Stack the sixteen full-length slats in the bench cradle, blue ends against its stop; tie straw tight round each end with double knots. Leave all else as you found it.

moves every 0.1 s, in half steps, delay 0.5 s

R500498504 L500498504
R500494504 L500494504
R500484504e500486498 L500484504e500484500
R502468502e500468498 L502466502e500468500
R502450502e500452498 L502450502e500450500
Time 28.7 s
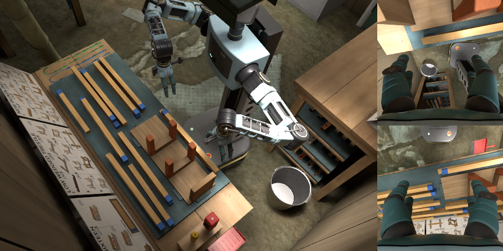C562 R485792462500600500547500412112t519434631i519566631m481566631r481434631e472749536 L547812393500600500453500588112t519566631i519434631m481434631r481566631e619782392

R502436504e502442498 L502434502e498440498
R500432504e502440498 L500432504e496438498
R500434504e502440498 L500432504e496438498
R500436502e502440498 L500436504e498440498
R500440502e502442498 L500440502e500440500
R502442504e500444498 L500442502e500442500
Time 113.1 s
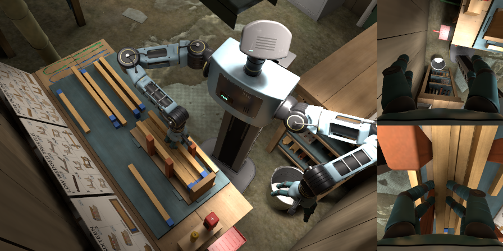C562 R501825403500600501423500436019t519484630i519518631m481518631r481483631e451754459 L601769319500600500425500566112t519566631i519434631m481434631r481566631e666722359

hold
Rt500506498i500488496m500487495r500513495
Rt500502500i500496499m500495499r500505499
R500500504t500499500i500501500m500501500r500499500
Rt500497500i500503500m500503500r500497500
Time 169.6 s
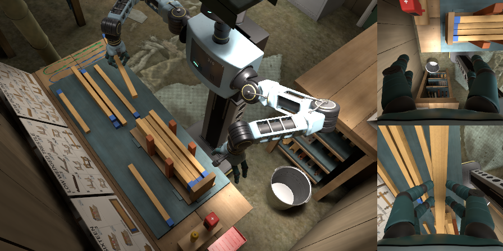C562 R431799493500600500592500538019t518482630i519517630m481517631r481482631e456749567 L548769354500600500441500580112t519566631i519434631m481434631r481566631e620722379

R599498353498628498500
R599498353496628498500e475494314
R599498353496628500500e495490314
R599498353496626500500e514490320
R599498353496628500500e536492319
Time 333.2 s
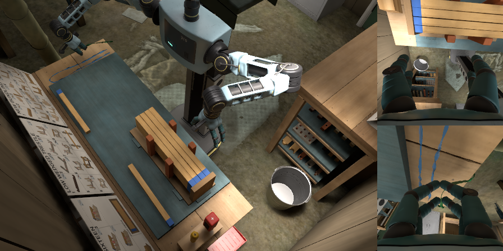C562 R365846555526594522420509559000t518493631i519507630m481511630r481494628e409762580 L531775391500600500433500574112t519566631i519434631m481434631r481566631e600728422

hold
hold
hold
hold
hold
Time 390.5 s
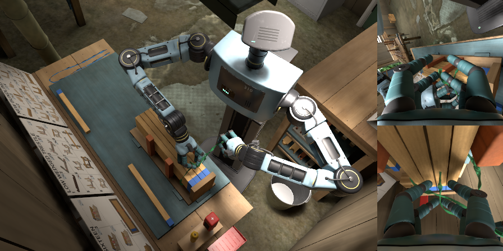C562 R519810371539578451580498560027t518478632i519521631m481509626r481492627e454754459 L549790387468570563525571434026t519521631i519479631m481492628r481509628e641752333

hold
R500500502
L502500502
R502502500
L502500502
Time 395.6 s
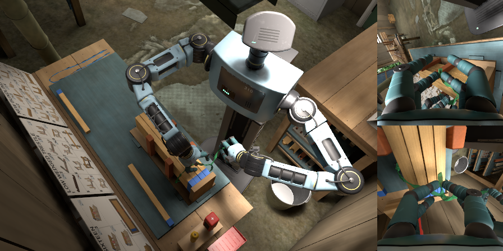C562 R521803369535593510575466557002t518493630i519511629m481544631r481480631e464746430 L551800385467570563525571434026t519521631i519479631m481492628r481509628e644754335

R475494489485458510500 L500504504
R472496487483454512500
R470498485481454514500 L498500504
R470500485482454516500 L498498504
R472502483480454518500 L498494504
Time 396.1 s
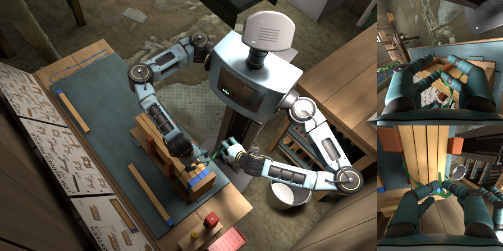C562 R519798369528595516567469568002t518493630i519511629m481544631r481480631e466742427 L551801385467570563525571434026t519521631i519479631m481492628r481509628e644755335

R474508483476454523500e502480500 L497488506
R474512481473456527500e500480502 L497482506
R474516479471456529500 L495474507
R474518479469458527500 L495468509
R472520479470462523500 L495464509
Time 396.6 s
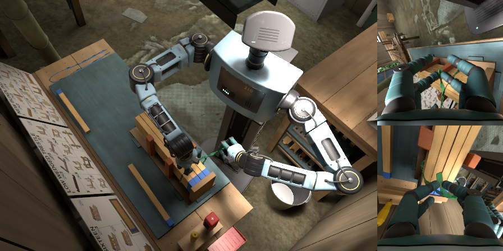C562 R513797366517598512547481586002t518493630i519511629m481544631r481480631e467740426 L551802385467570563525571434026t519521631i519479631m481492628r481509628e643755335

R469522477470466519500 L493462509
R465522475471470513500 L493462507
R463524474473474507500 L493464507
R461524474472476503500 L495466507
R461524474474480499500 L497472506
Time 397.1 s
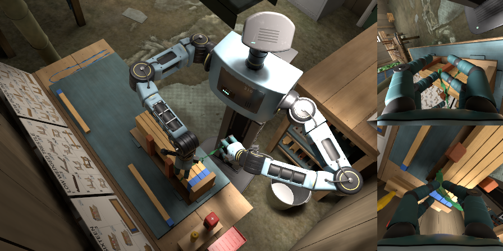C562 R507801360496600495516506599002t518493630i519511629m481544631r481480631e466737427 L550797386467571563525571434026t519521631i519479631m481492628r481509628e642754334

R467520477478484498500 L497478506
R474516485482488498500 L497484506
R485510491 L498490504
hold
hold
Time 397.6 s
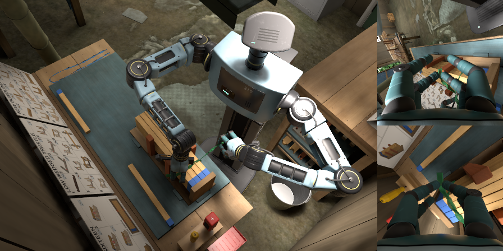C562 R500805355492597477497523597002t518493630i519511629m481544631r481480631e463739431 L549791387467571563525570434026t519521631i519479631m481492628r481509628e641753333

hold
Rt500499501i500500501m500499500
Rt500495500i500506502m500493500
hold
Rt500496499i500505501m500493500
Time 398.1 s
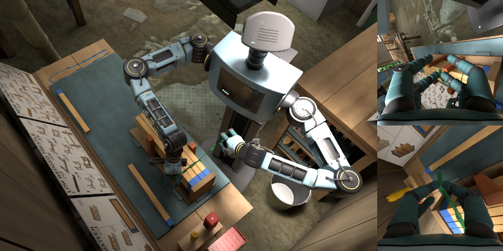C562 R496808351495594465489534593002t518493630i519511629m481544631r481480631e461742435 L548788387467571563525571434026t519521631i519479631m481492628r481509628e640752333

Rt500494501i500505501m500493500
Rt500493501m500494500
Rt500493501m500494500
Ri500502500m500494500
Rm500495500
Rm500495500
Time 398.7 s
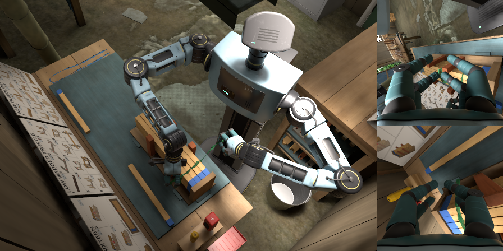C562 R496808351495594465489534593012t518488630i519516631m481538631r481480631e461743435 L548788387467570563525571434026t519521631i519479631m481492628r481509628e640752333

Rm500495500
Rm500495500
Rm500495500
Rm500495500
Rm500495500
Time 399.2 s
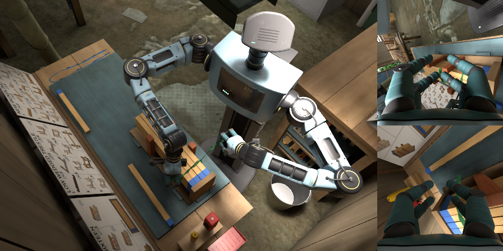C562 R496808351495594465489534593023t518480631i519519631m481530632r481480631e461743435 L548788387467570563525571434026t519521631i519479631m481492628r481509628e640752333

hold
hold
hold
hold
hold
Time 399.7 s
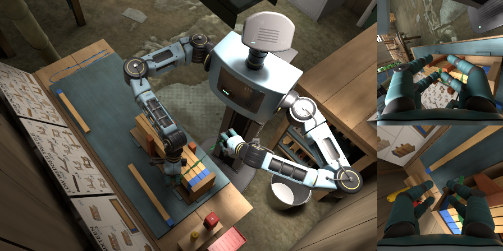C562 R496808351495594465489534593023t518480631i519520631m481524632r481480631e461743435 L548788387467570563525571434026t519521631i519479631m481492628r481509628e640752333

R499504506510500497500
R497508508523502494500
R493518515543502490500
R494524519561504484500
R494528523570504481500
R496530524574504480500
R498524524562504482500e563522429
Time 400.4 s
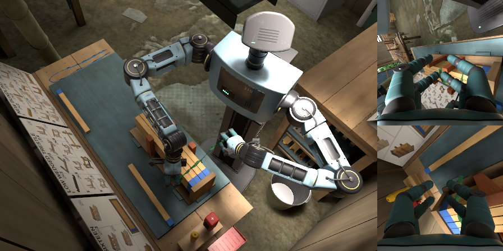C562 R496809351496594467490532594023t518480631i519520631m481520632r481480631e461743435 L548788387467570563525571434026t519521631i519479631m481492628r481509628e640752333

R500518520549504487500
R499510514529502491500
hold
hold
hold
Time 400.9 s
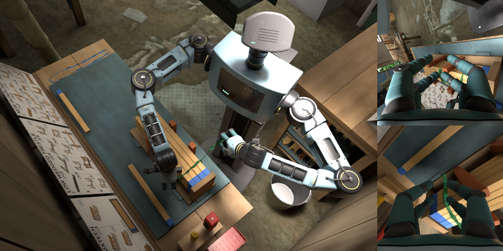C562 R494814355507599509494491599024t518480631i519520631m481520632r481480631e468746424 L548788387467571563525571434026t519521631i519479631m481492628r481509628e640752333

hold
hold
R502504504
R503512506
R505520508
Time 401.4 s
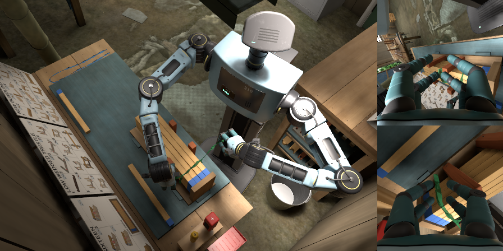C562 R494816358512596526494474596024t518480631i519520631m481520632r481480631e475748418 L549788387467570563525571434026t519521631i519479631m481492628r481509628e640752333

R507526509
R507526509
R505524508
hold
hold
hold
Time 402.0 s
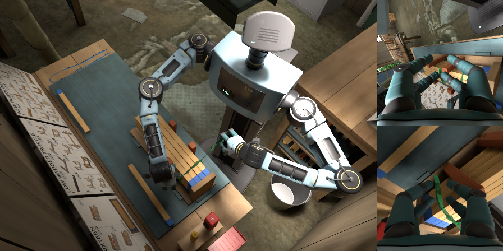C562 R495818358512596526494474596024t518480631i519520631m481520632r481480631e475749418 L549788387467570563525571434026t519521631i519479631m481492628r481509628e640752333

R500500504
hold
hold
hold
R500498504
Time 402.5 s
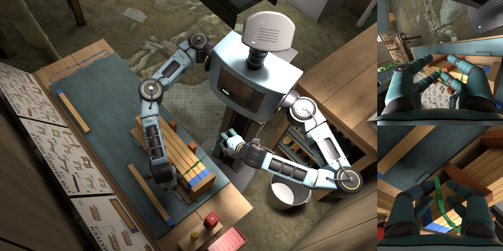C562 R496822359512596526494474596024t518480631i519520631m481520632r481480631e476751418 L548788387467570563525571434026t519521631i519479631m481492628r481509628e640752333

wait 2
R500498504m500492500r500507501
Rm500486495r500514495
Rm500486495r500514495
Rm500486494r500514494
Rm500487493r500513493
Rm500487493r500513493
Rm500487493
Rr500513493
hold
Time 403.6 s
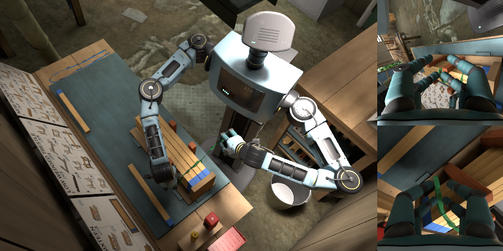C562 R496822359512596526494474596024t518480631i519520631m481510629r481490628e475751418 L548788387467570563525571434026t519521631i519479631m481492628r481509628e640752333

hold
R498486502 L498502504
R498474500 L498504502498502498500
R496456496 L496510502
R493446493 L494514503496502496500
R489448489500500502500 L492520501495504494500
R485458488498498504500 L490524501493504493500
R478470484491496511500 L490528499491504491500
R472476481482492518500e493470507 L490530501491504491500
R466478477471488529500 L488532501491504489500
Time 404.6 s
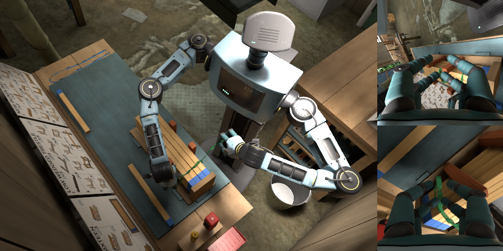C562 R495819358512596526494474596024t518480631i519520631m481509628r481491628e475750418 L548788387468571563525570433026t519521631i519479631m481492628r481509628e640752333

R461480476462484538500 L488532501491506489500
R459482474455482547500 L488532501491504491500
R459484474451480549500 L490530501491504491500
R461484476453482549500 L492526501491504493500
R466486477454482545500 L492522501493504493500
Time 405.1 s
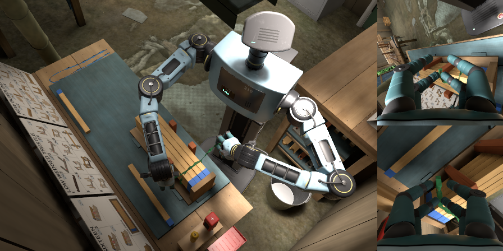C562 R492811355507597523493478597024t518480631i519520631m481509628r481491628e475745417 L546794386473575560526566430026t519521631i519479631m481492628r481509628e634754331

R474490483463486536500e488478517 L494516501
R483492488473488527500 L496512500496502496500
hold
hold
hold
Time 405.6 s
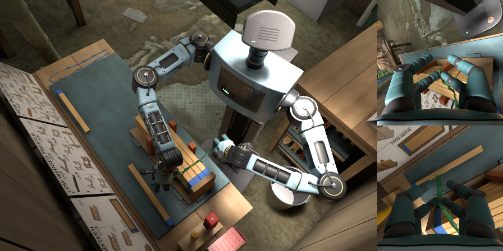C562 R483808348476597493484503599024t518480631i519520631m481509628r481491628e470738423 L544800386480580557528560425026t519521631i519479631m481492628r481509628e628756330

R498500502
hold
hold
hold
R501496510500504500500 L502498496498506498500
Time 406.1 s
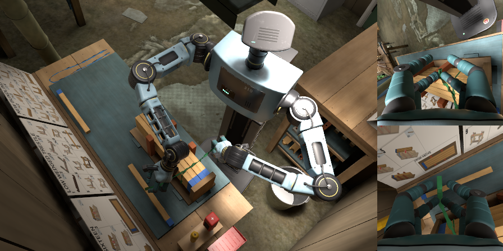C562 R479806345460588474475517595024t518480631i519520631m481509628r481491628e468735425 L544803386483582555528558423026t519521631i519479631m481492628r481509628e625757329

R500494520502510498500 L505496489494514499500
R501490534502518496500 L508492477490528497500e475486494
R501488550503526494500 L511490469483540496500e465480492
R503484564505534491500 L512488459479552494500
R504484574505540491500 L511486453475560494500
R506484578505544489500 L509484453474564497500
R508484580505546487500 L505486455474564499500
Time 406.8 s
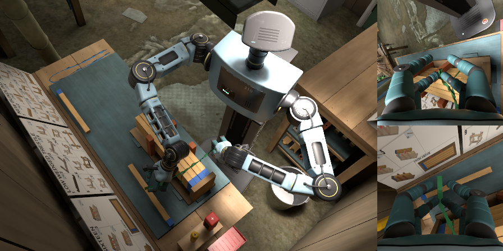C562 R479806347460588475478517596024t518480631i519520631m481509628r481491628e467734426 L544802384486583554526556421026t519521631i519479631m481492628r481509628e623756329

R512488577503546486500 L499486456472562503500
R516490575500546484500 L492488457470562505500m500513493
R518494573496546482500r500513493 L485488455469566509500
R522496574496550480500e475500547 L477488454467568511500
R524500576494554477500e475502551 L471488451469572513500
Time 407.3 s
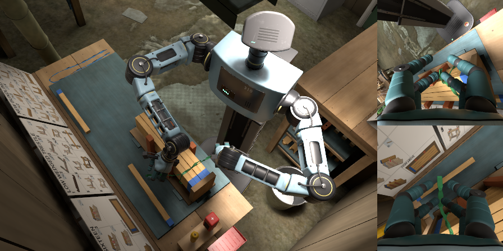C562 R479803358460591485500516599024t518480631i519520631m481509628r481491628e464733430 L546800376504589545499545411026t519521631i519479631m481492628r481509628e617752327

R528500576493556475500 L467488451471574515500
R530500573493554475500 L463490452478574516500
R533500567496550476500 L459494456486574516500
R532498557496544478500 L454498461494576517500
R531498547496536482500 L446500465502580518500
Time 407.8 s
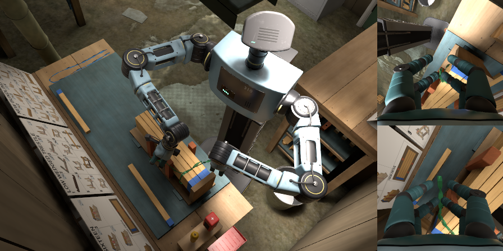C562 R482802373468595496532515593024t518480631i519520631m481509628r481491628e460733438 L545798366515596522458526413026t519521631i519479631m481492628r481509628e608748327

R530498535494526484500 L439502472506584521500
R531500527491518489500 L431504477510588523500
R530500521485514491500 L430506485510588523500
R530500517481510494500 L431506493512586521500
R527498511479508494500 L436506503512580515500
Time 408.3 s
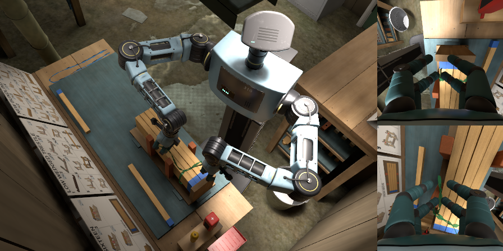C562 R488802387483598499565512575024t518480631i519520631m481509628r481491627e455734449 L537797356511599502418510443026t519521631i519479631m481492628r481509628e602746327

R529498509479508496500 L441508510511576509500
R529496505484508498500 L444510518514572501500
R528494501488508499500 L446514522519570492500
R528488497494506501500r500513493 L448518525522568484500
R529480491498506502500 L451520529524562479500
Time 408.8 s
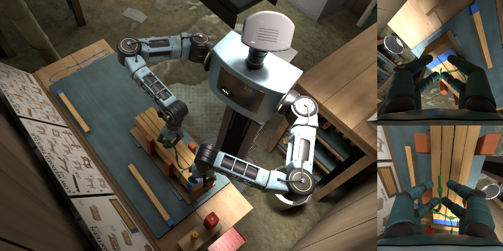C562 R494802392490599494576512564024t518480631i519520631m481509628r481491627e454736455 L524798352500600506400500499026t519521631i519479631m481492628r481509628e598747328

R531470487501506506500 L461520528522550482500
R534464482501508510500e518472442 L472518523518538484500
R538460478503508512500e525464433 L483514514513522489500
R542462476503508514500e533464426 L493510507507508493500
R545466471502508518500e542468417 L498508502504498498500
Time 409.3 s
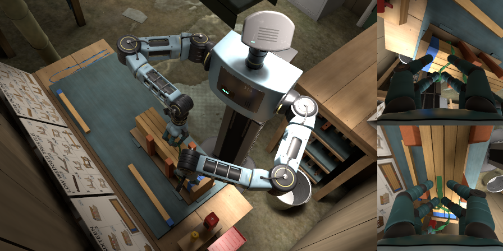C562 R500800392490598483579518558024t518480631i519520631m481509628r481491627e453736455 L511801355510598519415499552026t519521631i519479631m481492628r481509628e579750336

R549472467500508524500 L502508502502494498500
R555478464497508530500 L502508500502492498500
R558482462494510537500 L502506500502492498500
R560486460488510537500 L502504500502492500500
R558490460485510534500 L502504500
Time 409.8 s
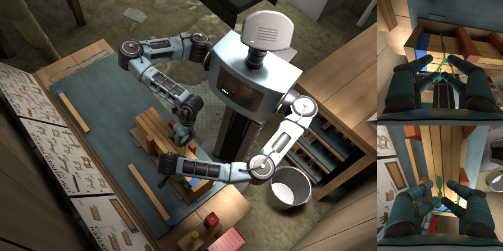C562 R505794389484598485581522555024t518480631i519520631m481509628r481491627e457731445 L506804359524594526427500568026t519521631i519479631m481492628r481509628e570751342

R550496463484510524500
R541502466485510512500 L498502500
R529512469484512502500 L496502500498500502500
R523520471483514496500 L494502501498502502500
R519526474481516490500 L492500499496504502500
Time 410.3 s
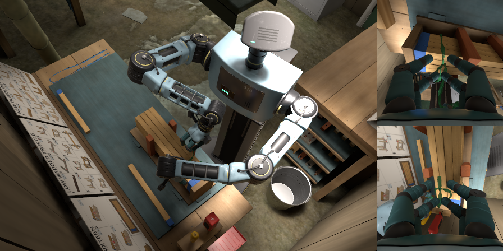C562 R516790380460591485577542548024t518480631i519520631m481509628r481491627e474724422 L506805359524593529423500564026t519521631i519479631m481492628r481509628e569752343

R517528472481516488500 L494500499
R515530472483516488500 L494500497496504502500
R513532472487512487500 L494500497
R513528471491508491500 L494500497
R513524469495504492500 L494498499498502502500
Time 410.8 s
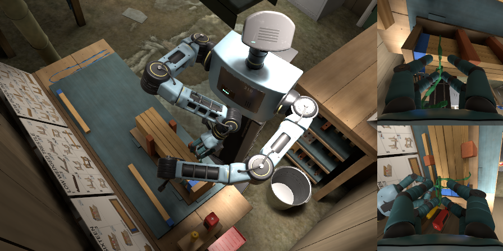C562 R523791373453586480577551538024t518480631i519520631m481509628r481491627e481725415 L505806358523593529423500564026t519521631i519479631m481492628r481509628e569752343

R512520461499500494500 L496498498
R511516455505498493500 L498498496500502500500
R509514453509494493500 L498500496
R505512455511492493500 L498500496502500498500
R502514466509488493500 L498500496504500498500
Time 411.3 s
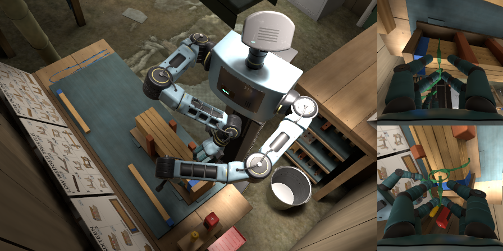C562 R526797366458587476585548524024t518480631i519520631m481509628r481491627e484730412 L503806357523594526425500566026t519521631i519479631m481492628r481509628e567751344

R500516480508486495500 L500500496
R499520492501482494500 L500500498502500498500
R498522500497478492500
R498524504493478491500e472504517
R499522506493478491500 L500498502
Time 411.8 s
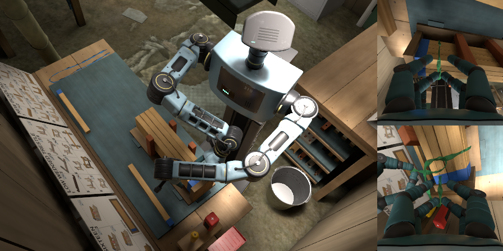C562 R527801358461590479586543527024t518480631i519520631m481509628r481491627e486733410 L502806356523594526425500566026t519521631i519479631m481492628r481509628e566751345

R497520508493480493500
R497518508493482495500
R497516510494486497500
R499512508494490497500
hold
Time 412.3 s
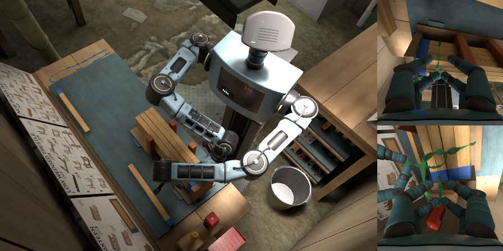C562 R527805355469592476584539539024t518480631i519520631m481509628r481492627e484735411 L502806355524593528425500566026t519521631i519479631m481492628r481509628e565751347

hold
R500500504
hold
hold
hold
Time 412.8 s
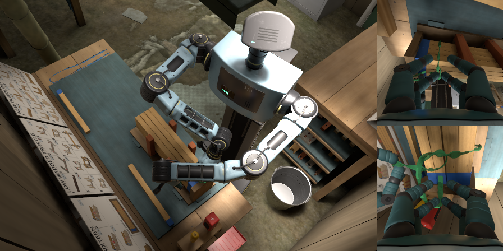C562 R527808356475592469580538546024t518480631i519520631m481509628r481492627e480736414 L502806355524593528425500566026t519521631i519479631m481492628r481509628e565751347

Rt500502500i500497500
hold
hold
hold
hold
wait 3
